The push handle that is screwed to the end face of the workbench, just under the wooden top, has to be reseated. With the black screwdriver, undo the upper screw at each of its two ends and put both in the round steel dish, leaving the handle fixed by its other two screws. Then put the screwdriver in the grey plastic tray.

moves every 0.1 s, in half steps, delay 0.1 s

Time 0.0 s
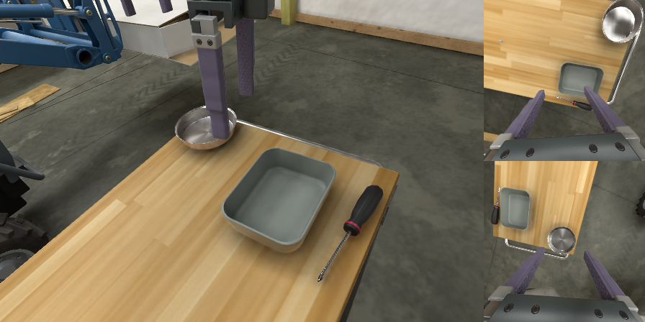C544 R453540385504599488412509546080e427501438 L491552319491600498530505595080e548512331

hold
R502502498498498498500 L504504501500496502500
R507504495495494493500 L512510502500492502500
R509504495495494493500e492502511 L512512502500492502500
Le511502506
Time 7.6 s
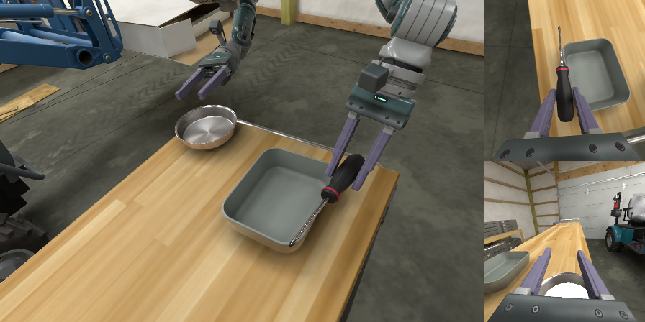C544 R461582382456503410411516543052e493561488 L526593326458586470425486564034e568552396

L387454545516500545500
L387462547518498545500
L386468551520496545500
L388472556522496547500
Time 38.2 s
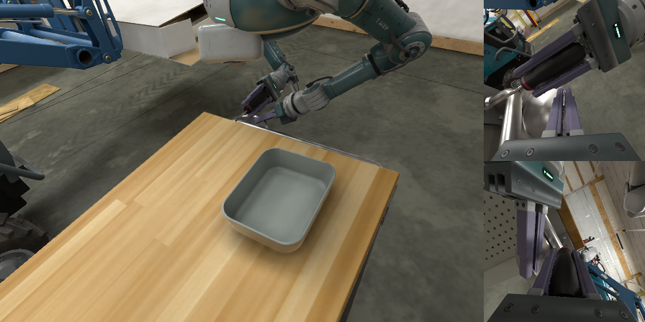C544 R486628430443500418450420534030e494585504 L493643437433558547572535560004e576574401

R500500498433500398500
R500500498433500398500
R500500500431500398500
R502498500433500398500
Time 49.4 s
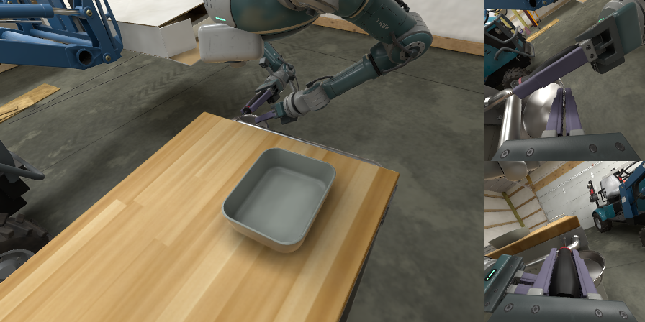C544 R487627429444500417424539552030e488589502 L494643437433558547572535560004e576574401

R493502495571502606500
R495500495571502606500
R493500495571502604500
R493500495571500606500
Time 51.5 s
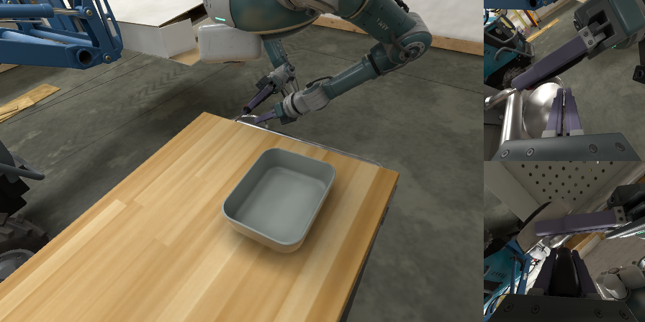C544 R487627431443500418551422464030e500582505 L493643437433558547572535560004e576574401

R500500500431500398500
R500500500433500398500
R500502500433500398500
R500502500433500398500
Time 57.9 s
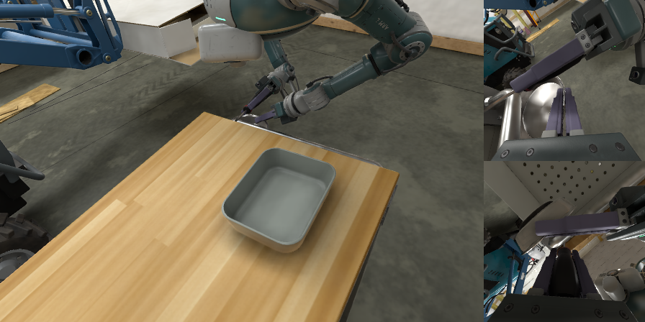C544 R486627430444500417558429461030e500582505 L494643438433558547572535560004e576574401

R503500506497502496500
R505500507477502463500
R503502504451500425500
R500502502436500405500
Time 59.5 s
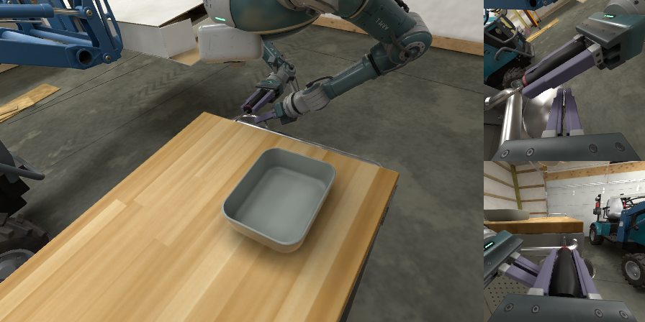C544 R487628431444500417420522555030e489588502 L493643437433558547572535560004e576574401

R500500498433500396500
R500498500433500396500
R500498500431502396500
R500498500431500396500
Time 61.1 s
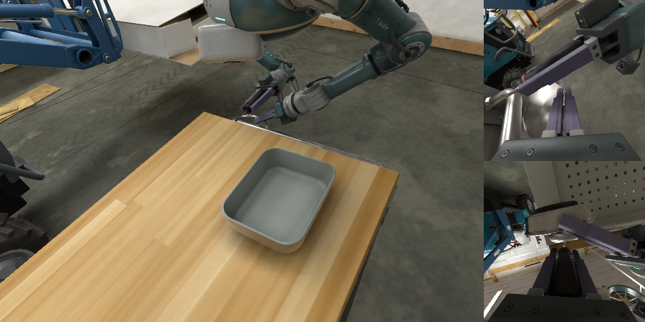C544 R487627431444501417575460448030e480592497 L493643437433558547572535560004e576574401

R491498489485500478500
R493500489522500533500
R495500493549500575500
R497500494565500600500
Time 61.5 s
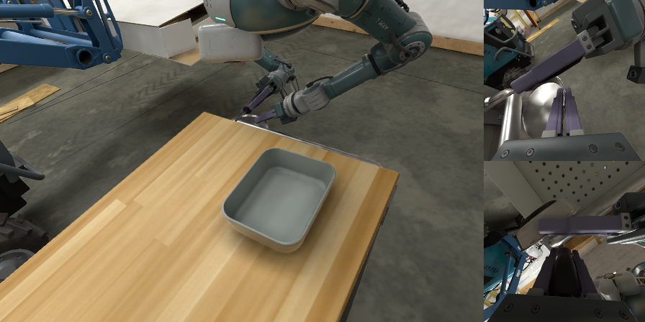C544 R486627430444500417565439456030e480593496 L494643438433558547572535560004e576574401

R497498494569502604500
R497500494569502604500
R497500494571502604500
R497500494571500604500
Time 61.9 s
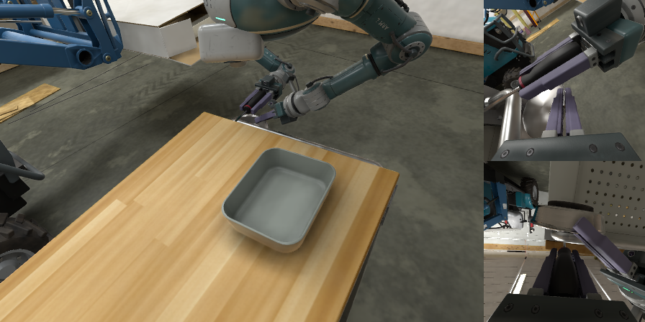C544 R486627430444500417582514444030e481592498 L494643437433558547572535560004e576574401

R497500494571500606500e504498503
R497502494571500606500
R497502494571502606500
R495502493569502604500
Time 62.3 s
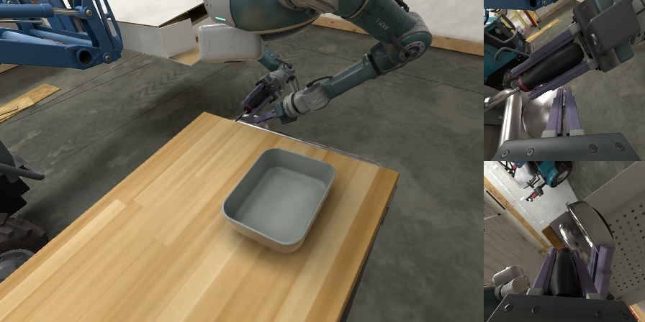C544 R487627430444500417546583469030e483591499 L494643437433558547572535560004e576574401

R495502493571500604500
R495502495571500604500
R495502493571500606500
R495504493569502606500
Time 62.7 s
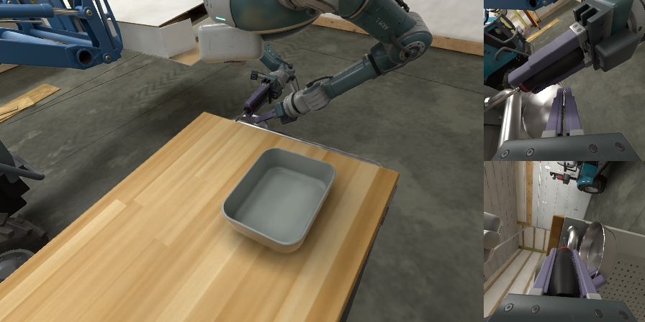C544 R487627430444500417481597513030e485590500 L494643438433558547572535560004e576574401

R495502495569502604500
R495502495571502606500
R493502495571500604500
R493502495571500606500
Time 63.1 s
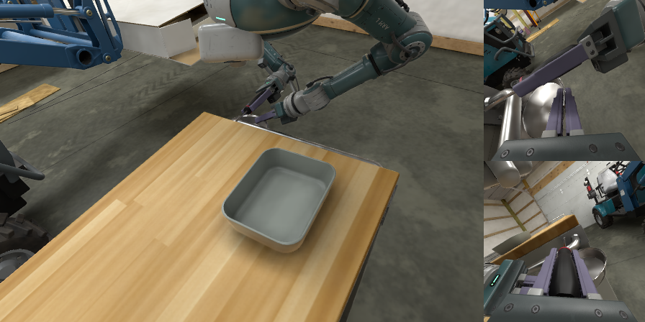C544 R487627430444500417428548549030e488589502 L494643437433558547572535560004e576574401

R493500495571502604500
R495500495571502606500
R493500495569502604500
R493500495569500606500
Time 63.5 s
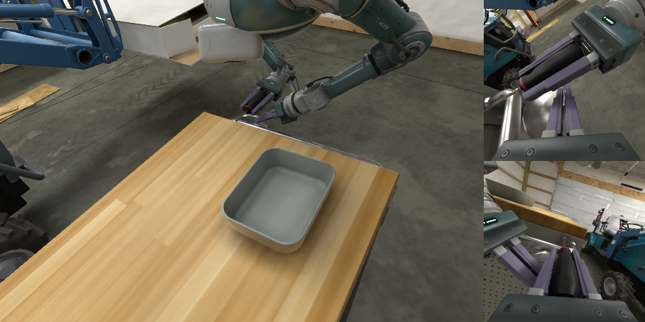C544 R487628430444500417422468553030e491587503 L494643438433558547572535560004e576574401

R493500495569500606500
R495500495571500606500
R495498495571502606500
R495498493571502606500
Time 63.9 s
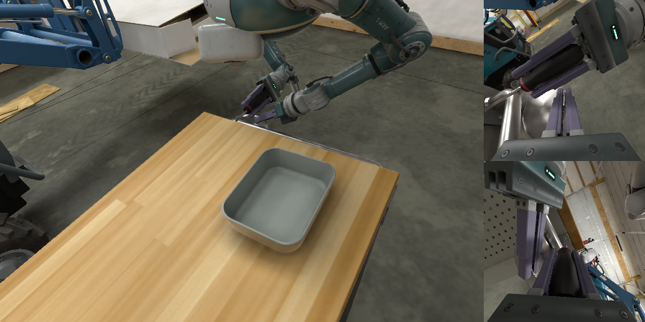C544 R486628430444500417467408522030e494585504 L494643438433558547572535560004e576574401

R495498493571502606500
R495498493569500604500
R495498493565500600500
R495500493544500566500
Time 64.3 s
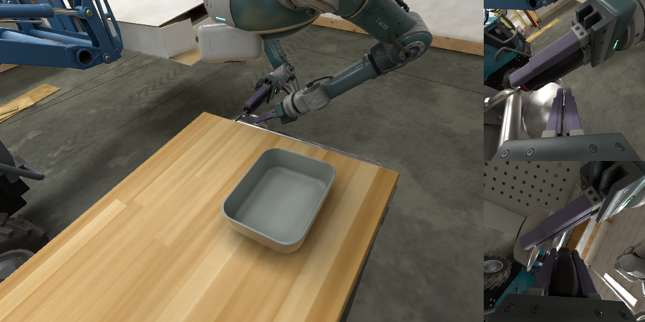C544 R486627430444500417534409477030e498583505 L494643438433558547572535560004e576574401

R495500493520502531500
hold
hold
hold
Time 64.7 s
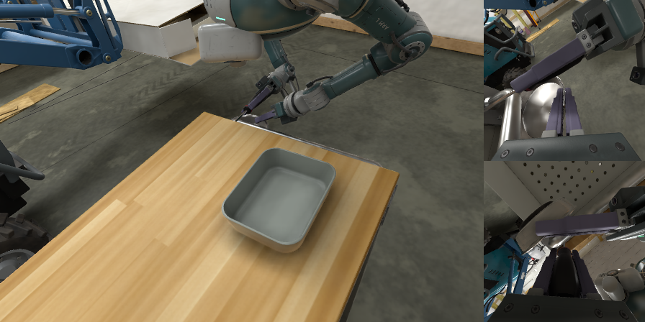C544 R486627430444500417558429460030e500582505 L494643437433558547572535560004e576574401

R500500502
R503500506497500494500
R503500508475500462500
R503502506451500425500
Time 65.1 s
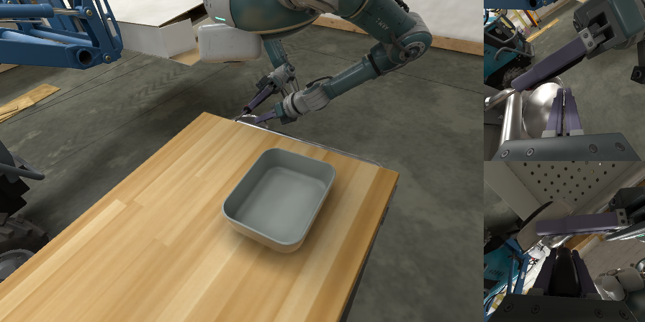C544 R486627430443500418557428461030e500582505 L493643437433558547572535560004e576574401

R500502500436500403500
R500502498433500400500
R500500500431500398500
R500502500433500398500
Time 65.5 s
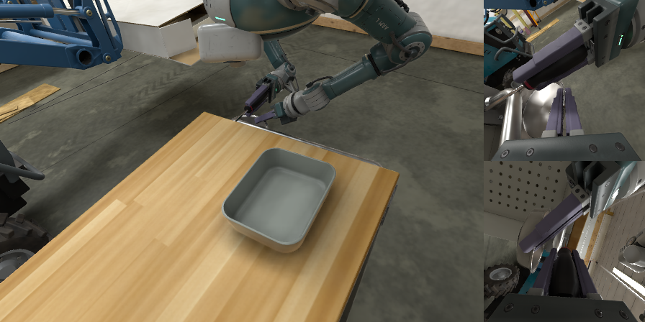C544 R487627431443500418507400496030e496584505 L493643437433558547572535560004e576574401

R500500500433500396500
R502500498431500396500
R502500500431500398500
R500502500433500398500
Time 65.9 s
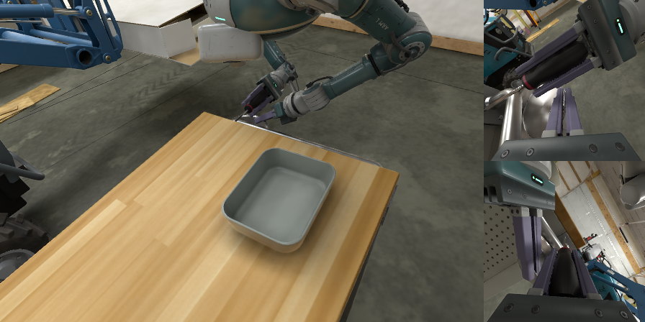C544 R487627431443500418443427539030e493586504 L493643437433558547572535560004e576574401

R500500500433500398500
R500500498433500396500
R502500498431500398500
R502498498431500398500
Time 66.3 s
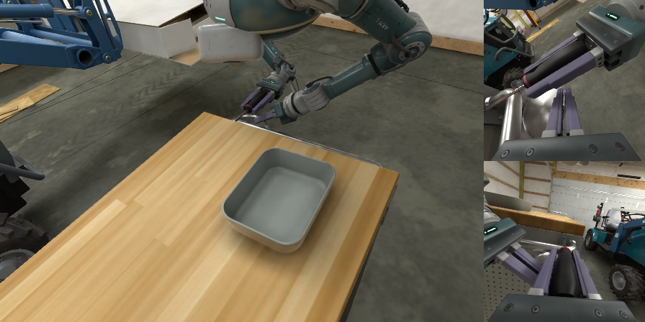C544 R487628431444500417417501556030e490588503 L493643437433558547572535560004e576574401

R502498498431500396500
R500498500433500396500
R500498500433500396500
R500498500431500398500
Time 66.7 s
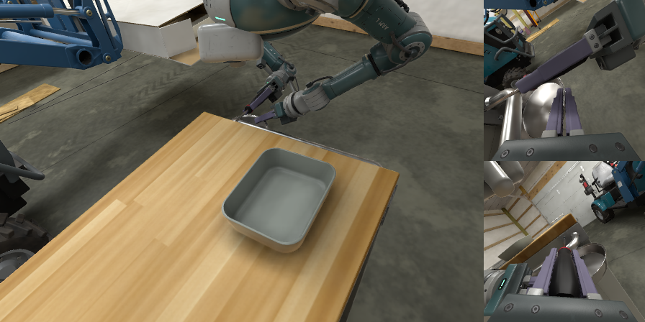C544 R488627431444500417445575538030e487589501 L493643437433558547572535560004e576574401

R500498500431500396500
R498498500433500396500
R498498500433500396500
R498500500433500398500
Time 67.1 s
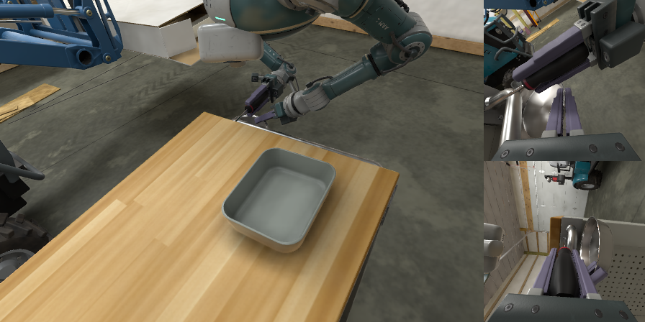C544 R487627431444500417509599494030e485590500 L493643437433558547572535560004e576574401

R500500500431500396500
R500500500431500396500
R500500502431500396500
R498500502433500398500
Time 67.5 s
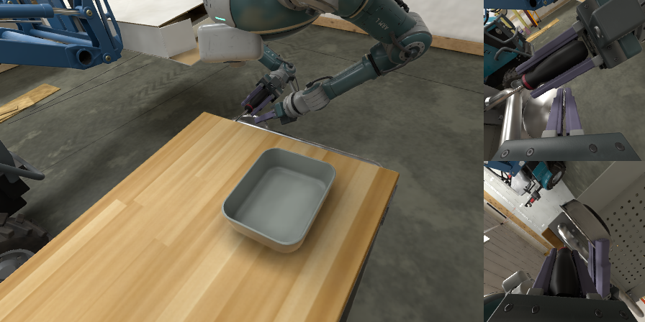C544 R487627431444500417567559454030e483591499 L493643437433558547572535560004e576574401

R498500500433500398500
R498500500433500396500
R500500500433500396500
R498500500436500403500
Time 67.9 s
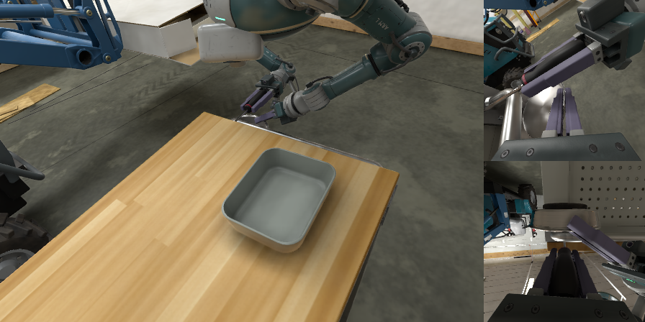C544 R487627431443500418581480445030e481592497 L493643437433558547572535560004e576574401

R495500495456500436500
R491500489485500478500
R493500489522500533500
R497500494549502575500
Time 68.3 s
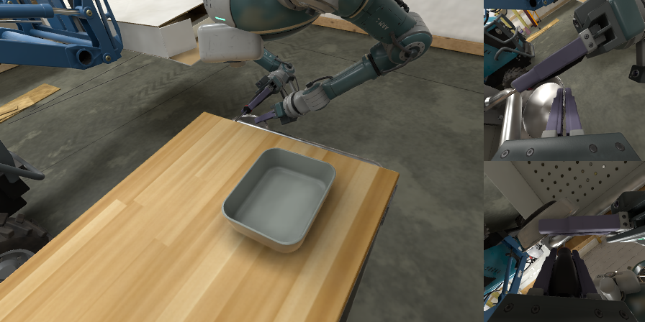C544 R486627430444500417561433458030e480592496 L493643437433558547572535560004e576574401

R497500494566502598500
R497500494569502604500
R495500493571500604500
R497500494571500604500
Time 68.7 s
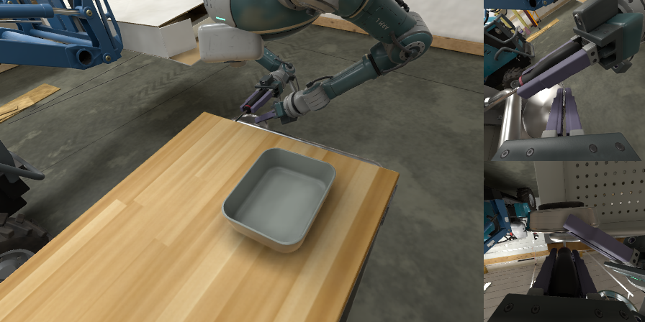C544 R487627430443500418582493444030e481592497 L494643438433558547572535560004e576574401

R497500494571500606500e503498504
R497502494571502606500
R497502494569502604500
R497502494569502604500
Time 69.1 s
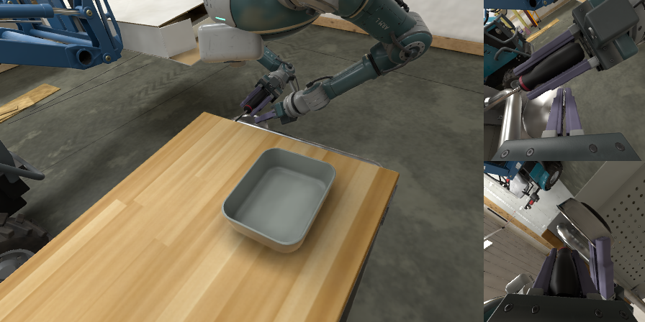C544 R487627430444500417559570460030e483591498 L494643437433558547572535560004e576574401

R495502493571500604500
R495502493571502604500
R495502493571502604500
R495502493569502604500
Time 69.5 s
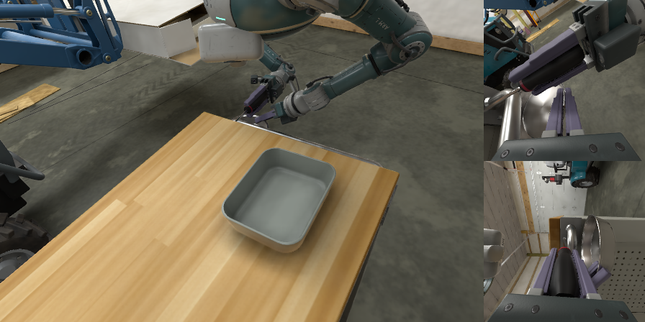C544 R487627430444500417497600502030e485590500 L494643438433558547572535560004e576574401

R495502495571500604500
R495502495571500604500
R495502495571502604500
R495502495569502604500
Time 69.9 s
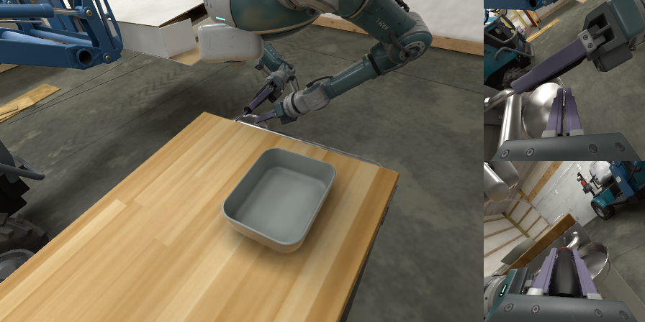C544 R487627430444500417437565543030e487589502 L494643437433558547572535560004e576574401

R493502495571500606500
R493502495571500606500
R493502495571500606500
R495500495569502604500
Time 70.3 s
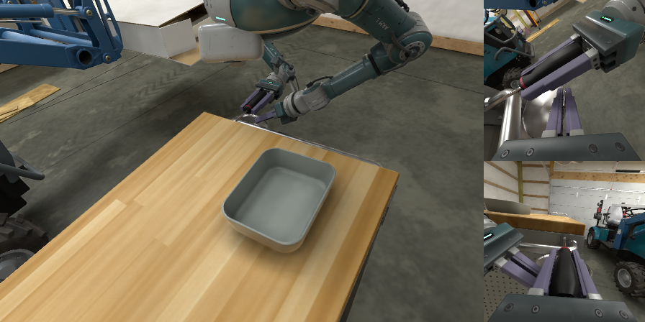C544 R487628430444500417418487555030e490587503 L494643438433558547572535560004e576574401

R493500495569502604500
R495500495569502604500
R493500495571500606500
R495498495571502606500
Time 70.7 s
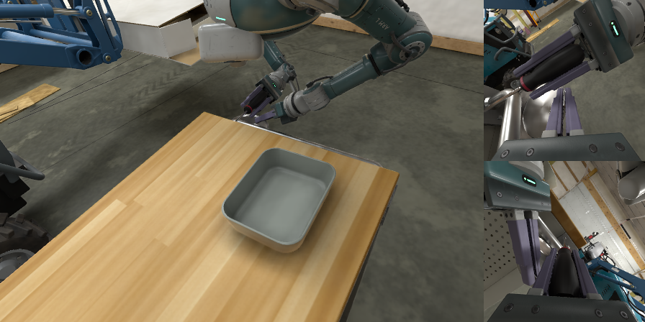C544 R487628430444500417452419533030e493586504 L494643438433558547572535560004e576574401

R495498495569502604500
R495498493569502604500
R495498493569500604500
R495498493566500598500
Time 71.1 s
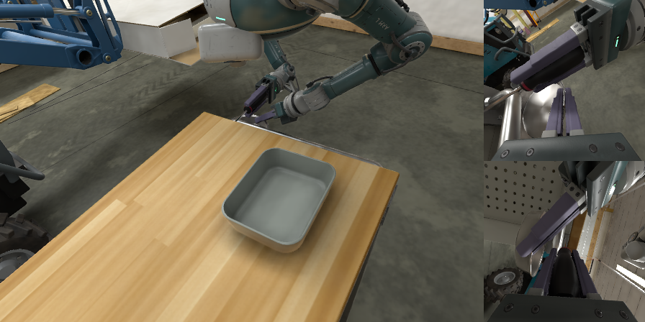C544 R486627430444500417518402488030e497584505 L494643438433558547572535560004e576574401

R495500493544502566500
R495500493520502531500
hold
R495500495
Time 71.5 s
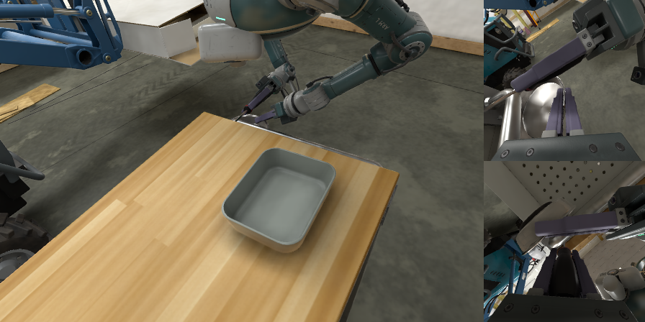C544 R486627430443500417557428461030e500582505 L494643437433558547572535560004e576574401

R495500495502500502500
hold
hold
R500500500
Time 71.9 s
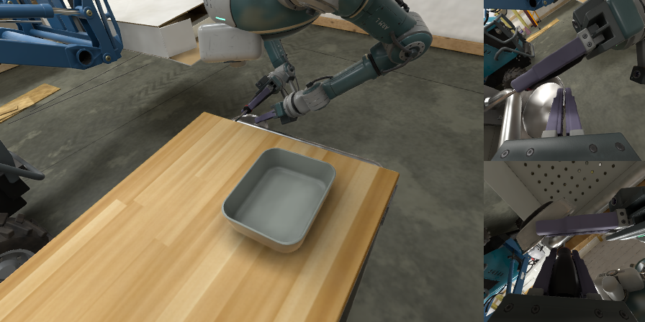C544 R486627430444500417558429461030e500582505 L494643437433558547572535560004e576574401

R503500506497500494500
R505500507475500462500
R503502506451500425500
R500502502436500405500
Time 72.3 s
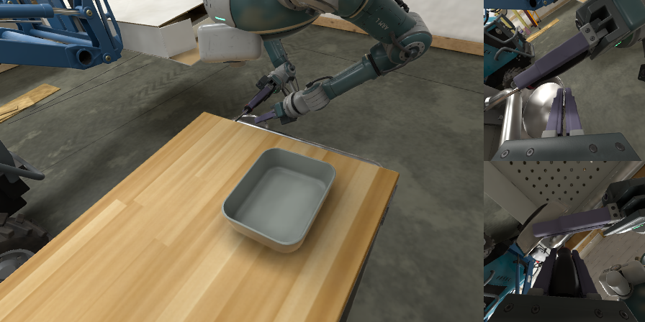C544 R487627431444500417546417469030e500582505 L493643437433558547572535560004e576574401

R500502500433500398500
R500502500433500398500
R500502500433500396500
R500500500433500396500
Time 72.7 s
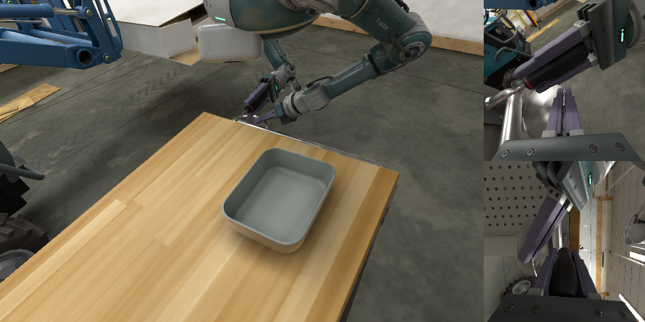C544 R487628431444500417481403513030e496584505 L493643437433558547572535560004e576574401

R500500498431500398500
R500500498431500398500
R502500498431500398500
R502500500433500396500
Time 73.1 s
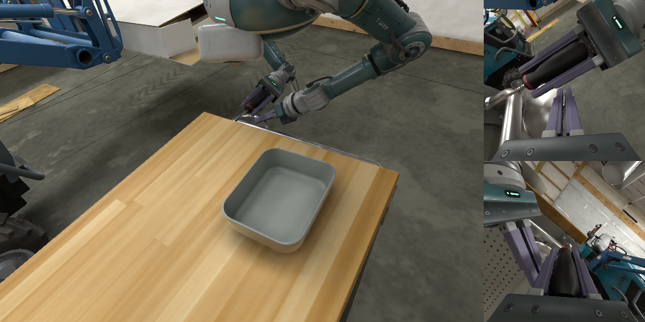C544 R487628431444500417428451549030e492586504 L493643437433558547572535560004e576574401

R502500500433500396500
R500500500433500398500
R500498498431500396500
R500498498433500398500
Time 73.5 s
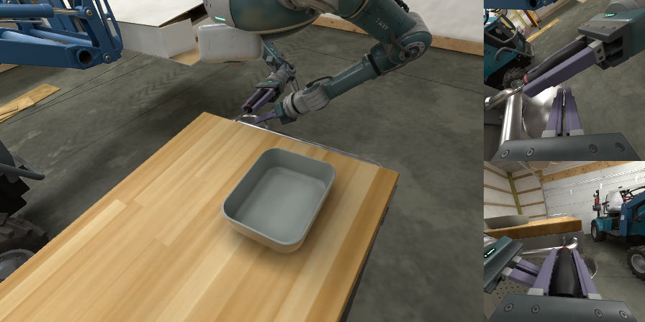C544 R487628431444500417422532553030e489588503 L493643437433558547572535560004e576574401

R500498498433500398500
R500498500433500396500
R500498500431500396500
R500498500433500398500
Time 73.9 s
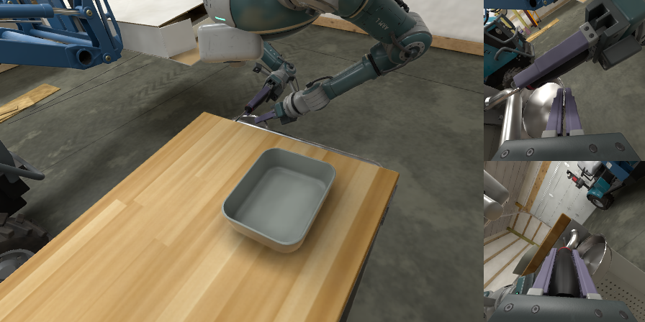C544 R487627431444500417467592523030e486589501 L493643437433558547572535560004e576574401

R500500500433502398500
R500498500433500398500
R500498500433500396500
R498498500433500396500
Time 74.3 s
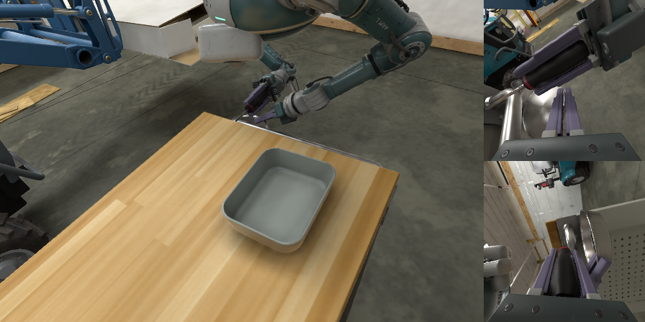C544 R488627431443500417533592477030e485590500 L493643437433558547572535560004e576574401

R498500500431500396500
R498500502431500398500
R500500502433500398500
R500500502433500398500
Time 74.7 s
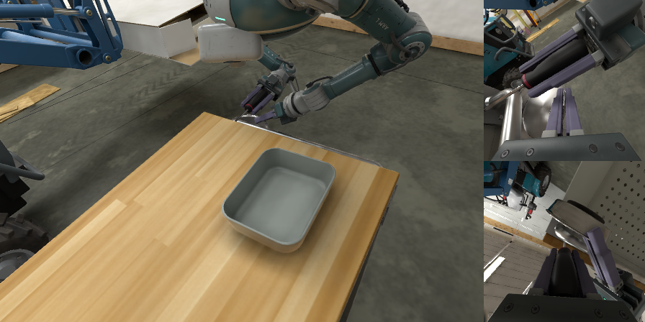C544 R487627431444500417578531446030e483591498 L493643437433558547572535560004e576574401

R500500500433500396500
R498502500431500396500
R498502500436500403500
R495500493458500436500
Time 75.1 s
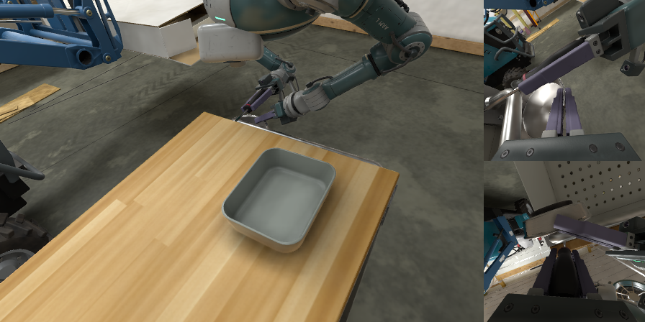C544 R487627431443500418572451451030e481592497 L493643437433558547572535560004e576574401

R492500487487500480500
R493500489522500533500
R495500493549500575500
R497500494566500598500
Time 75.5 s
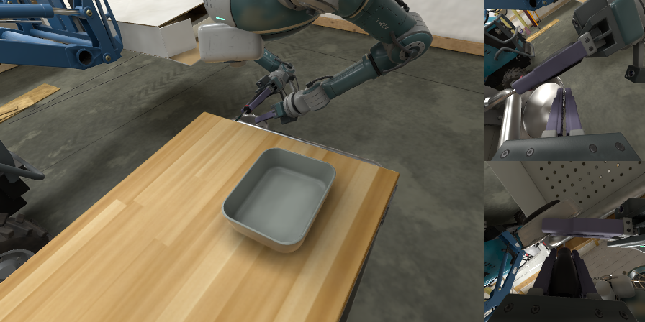C544 R486627430444500417569446453030e480592496 L494643438433558547572535560004e576574401

R497500494569500604500
R497500494569502604500e503500504
R497500494571502604500
R497500494571502604500
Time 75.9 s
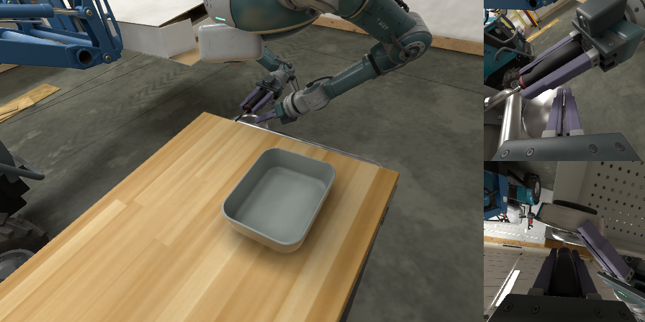C544 R487627430444500417580524445030e481592498 L494643437433558547572535560004e576574401

R497500494571500604500
R497502494571500604500
R497502494569500604500
R497502494569500604500
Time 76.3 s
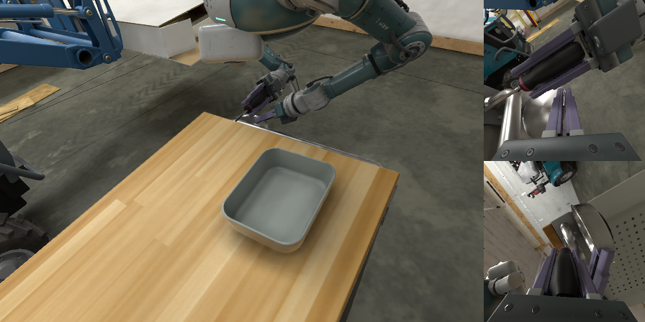C544 R487627430444500417539588474030e483591499 L494643438433558547572535560004e576574401

R495502493569502604500
R495502493571502604500
R495502493571502606500
R495502495571500606500
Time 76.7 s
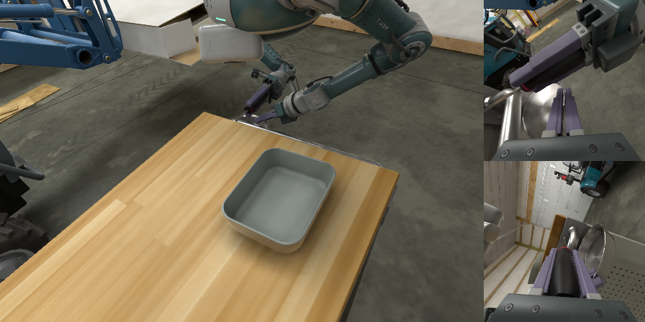C544 R487627430444500417473594519030e485590501 L494643438433558547572535560004e576574401

R495502495571500606500
R495502495569502604500
R495502495569502604500
R493502495569502604500
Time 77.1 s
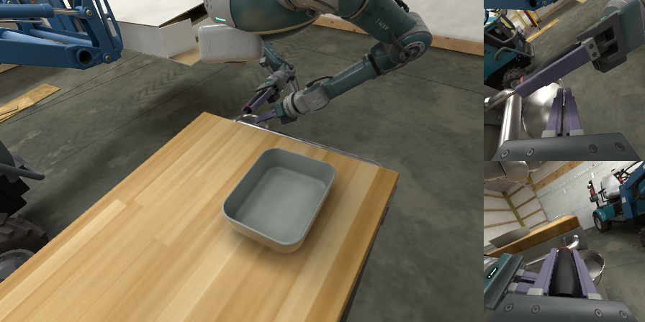C544 R487628430444500417424539552030e488589502 L494643437433558547572535560004e576574401

R493502495571500604500
R493500495571502606500
R493500495571502604500
R495500495569502604500
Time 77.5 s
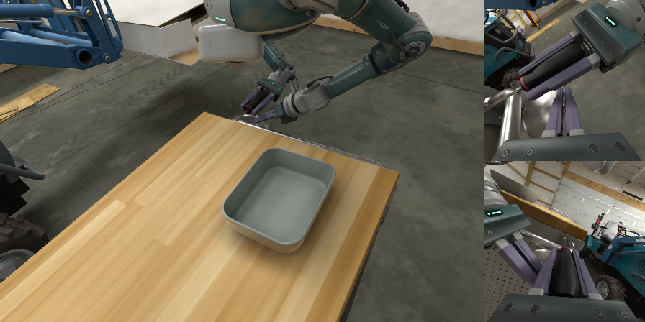C544 R487628430444500417425458551030e491587503 L494643438433558547572535560004e576574401

R493500495569500604500
R493500495571500606500
R495498495571502606500
R495498493569502604500
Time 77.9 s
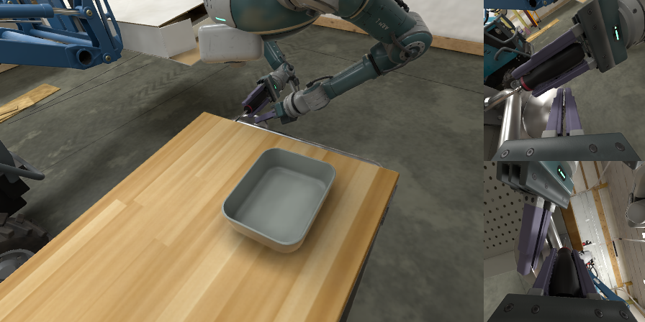C544 R487628430444500417476404517030e494585505 L494643438433558547572535560004e576574401

R495498493569502604500
R495498493571500604500
R495500493565500600500
R495500493544500566500
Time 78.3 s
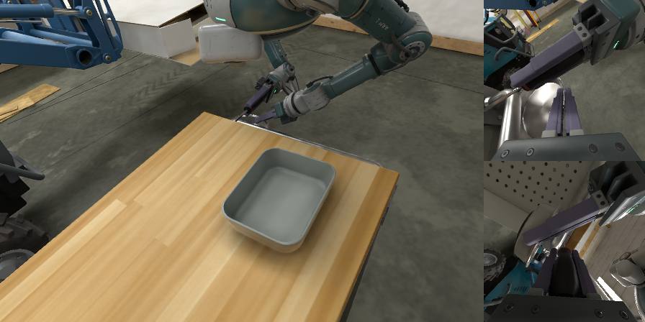C544 R486627430444500417542414471030e498583505 L494643438433558547572535560004e576574401

R495500493520502531500
hold
hold
hold
